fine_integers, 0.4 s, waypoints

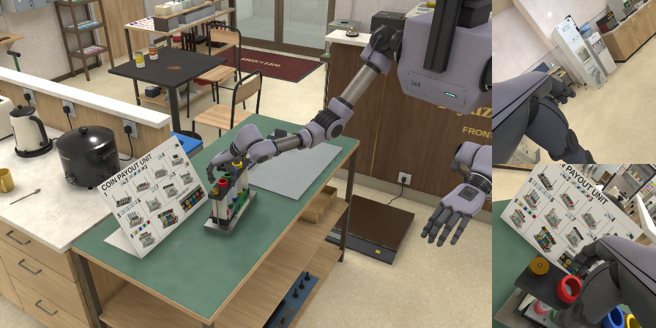R 618 -447 201, 2 1 -100, 49 -87 0, 67, tips 14 6 124, 24 87 125, 5 88 126, -11 40 66, -27 37 59. L 470 293 367, 34 -3 -94, -94 -3 -33, 96, tips 15 12 123, 26 -105 124, 5 -106 125, -16 -106 122, -40 -102 103. Base. Camera 1363 661 1116, -52 -67 -53, -78 62 -3
61816,-44696,20108,-30346,-7954,-341,6655,1440,580,12418,2415,8703,12549,500,8767,12554,-1128,3980,6595,-2701,3741,5933,47044,29348,36701,-20721,20307,-3938,9600,1504,1198,12309,2592,-10543,12443,500,-10620,12530,-1612,-10633,12168,-3973,-10203,10318,0,0,0

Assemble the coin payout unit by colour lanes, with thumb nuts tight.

59819,-43922,25997,-30347,-7954,-339,6654,1455,590,12421,2425,8658,12549,500,8734,12551,-1141,3979,6606,-2729,3733,5869,47043,29348,36702,-20720,20307,-3937,9600,1500,1194,12310,2592,-10540,12445,500,-10616,12531,-1612,-10633,12168,-3972,-10201,10319,-10,0,-1
